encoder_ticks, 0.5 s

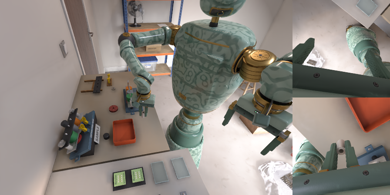R joints 95 13 -106 97 114 -88 62, 417 -14 985, 1 0 -100, 75 -67 1, 17. L joints 72 87 -44 130 159 -140 99, 301 380 1176, 0 0 -100, 0 -100 0, 110. Torso joints 398. Base. Camera 695 433 1528, -43 -65 -63, -84 54 2
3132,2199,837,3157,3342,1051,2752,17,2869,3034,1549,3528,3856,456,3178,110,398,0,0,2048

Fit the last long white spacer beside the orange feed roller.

3230,2430,787,3371,3365,1061,2942,9,2870,3034,1549,3528,3857,454,3180,110,398,0,0,2048
